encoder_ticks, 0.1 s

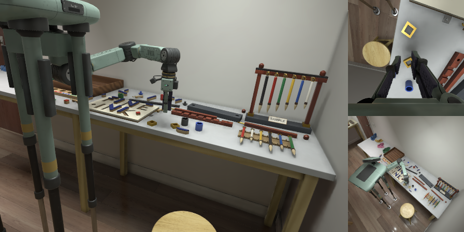R joints 29 104 84 107 74 92 133, 270 -468 903, 0 1 -100, 100 -1 0, 26. Torso joints 616. Base. Camera -710 -598 1243, 93 8 -36, 12 -99 8
2381,3237,3000,3266,2890,3093,3562,26,616,0,0,2048

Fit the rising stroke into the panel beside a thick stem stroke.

2474,3227,3021,3161,2913,3100,3662,26,616,0,0,2048
